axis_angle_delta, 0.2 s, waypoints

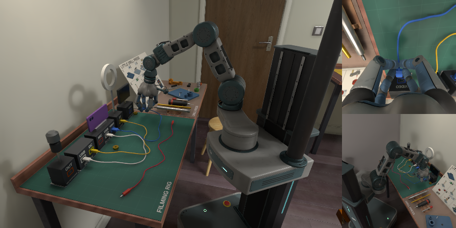R 351 -431 866, 14 -11 -98, 98 13 13, 15, tips 0 -10 154, 12 0 154, 0 24 159, -23 0 159. Base. Camera 551 588 1361, -29 -84 -46, -95 32 0

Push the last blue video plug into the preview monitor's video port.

position: 0.3 -0.4 -1.0; rotation: 0.00 0.01 1.00 3.5; gripper: 0.0; thumb: 0.0 0.9 -0.4; index: -1.7 0.0 -1.0; middle: 0.0 -2.9 -1.5; ring: 3.0 0.0 -1.5
